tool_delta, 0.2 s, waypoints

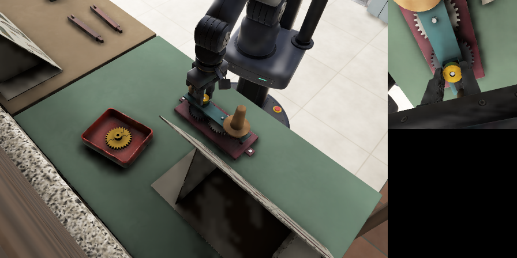R 70 681 600, 0 100 0, -73 0 -68, 27. Base. Camera 761, 5 81 58, 100 -6 0

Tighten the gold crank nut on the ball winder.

R500499500500500499514 B500500500
